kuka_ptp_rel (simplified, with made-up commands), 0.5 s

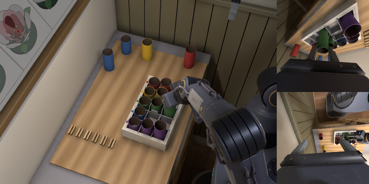R joints -14 -16 -5 86 -23 112 1, 259 -334 401, 0 0 -100, 1 100 0, 110. L joints -41 27 5 116 -39 26 32, 381 -86 149, 36 -34 -87, 69 73 0, 39. Torso joints 500. Base. Camera 235 605 1183, 21 -54 -82, -94 -34 -1

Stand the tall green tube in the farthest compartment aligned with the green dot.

L: PTP_REL {A1 -1.04, A2 1.41, A3 -1.81, A4 0.99, A5 -1.85, A6 -2.48, A7 1.98}
L: GRIP(33.5)
